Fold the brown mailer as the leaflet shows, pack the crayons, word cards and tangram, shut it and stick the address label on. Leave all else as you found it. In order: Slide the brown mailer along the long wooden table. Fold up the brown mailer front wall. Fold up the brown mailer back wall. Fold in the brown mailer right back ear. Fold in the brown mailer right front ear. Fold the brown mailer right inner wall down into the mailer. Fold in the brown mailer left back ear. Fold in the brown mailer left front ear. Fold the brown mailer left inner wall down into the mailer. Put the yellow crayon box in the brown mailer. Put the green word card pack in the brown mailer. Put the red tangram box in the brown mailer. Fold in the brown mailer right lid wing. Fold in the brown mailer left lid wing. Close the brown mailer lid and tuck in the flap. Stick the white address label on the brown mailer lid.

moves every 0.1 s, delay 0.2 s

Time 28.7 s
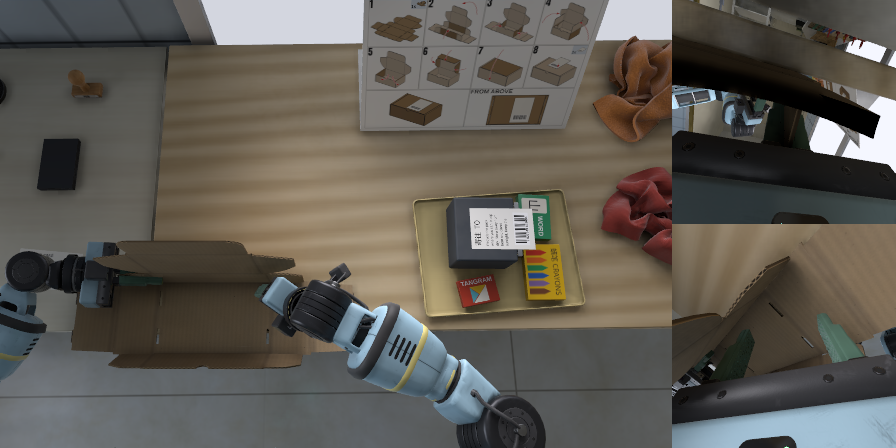C575 R475746277457589515569543442075e562709225 L419745292598520500500503600003e343732219

R523498497491520519494
R515499503492520518500
R510501509492520518492
R507502513491520519500
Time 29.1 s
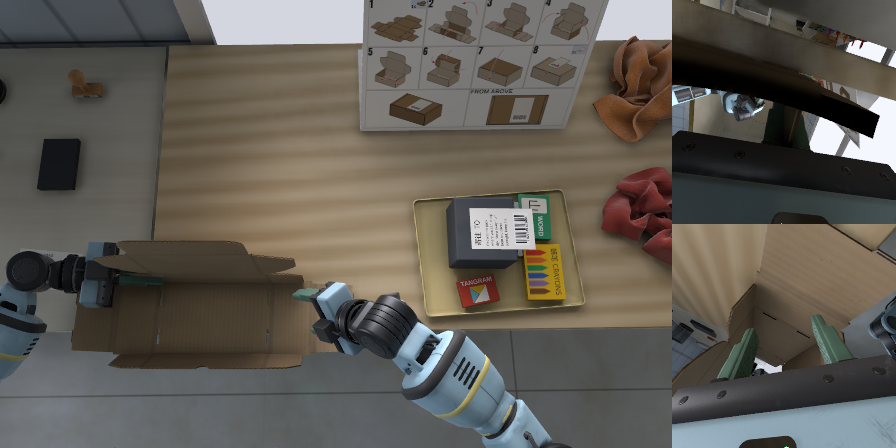C575 R486744276438576520534549420063e574710210 L419745292598520500500503600003e343732219

R506502515491521519500
R506502514492521518500
R507501513492521518493
R508501512492522518500
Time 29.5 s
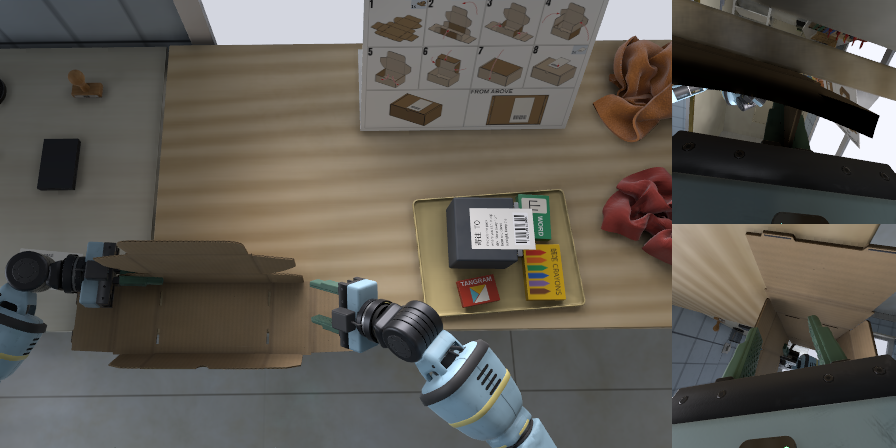C575 R488745282427561532494541409055e577713204 L419745292598520500500503600003e343732219

R507502514492521519500
R505502525493517522500
R503502537494513524500
R497504542494508523500
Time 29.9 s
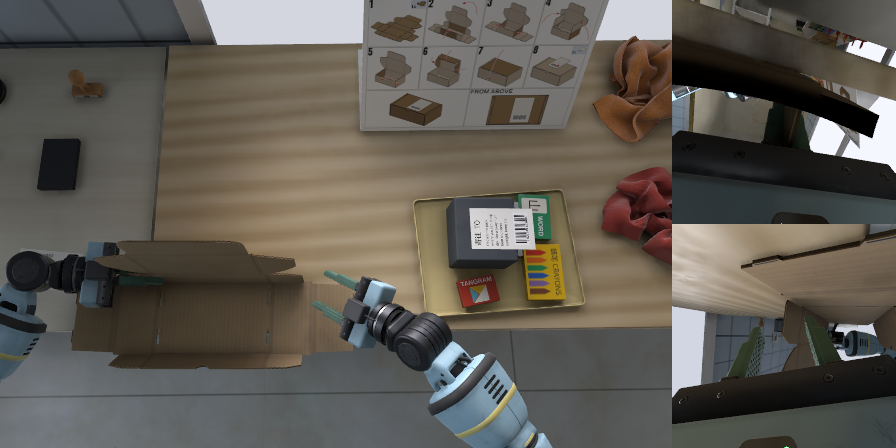C575 R491745289424544548457522412048e577718199 L419745292598520500500503600003e343732219

R491505539495504520500
R481504520497501513500
R475502498499498506509e489508506
R479500478500493502500
